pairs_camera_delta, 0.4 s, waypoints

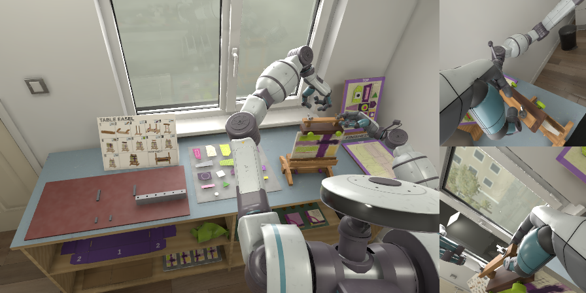R 595 -130 1292, -100 -1 4, 3 -69 73, 13, tips 23 34 153, 25 78 155, 9 56 78. L 440 -176 1230, -2 75 66, -94 -25 25, 12, tips 24 -35 133, 26 -82 136, 9 -54 93. Base. Camera 1112, 2 -75 -67

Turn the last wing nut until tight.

R: position x=+0 y=+0 z=+0 grip=+9 thumb thumb_x=+0 thumb_y=-7 thumb_z=+0 index index_x=-2 index_y=+9 index_z=+0 middle middle_x=+0 middle_y=-2 middle_z=+6 | L: position x=-1 y=+0 z=-1 grip=+1 thumb thumb_x=+0 thumb_y=-1 thumb_z=+0 index index_x=+0 index_y=+0 index_z=+0 middle middle_x=+0 middle_y=+0 middle_z=+0 | base forward=+0 left=+0 turn_left=+0.0
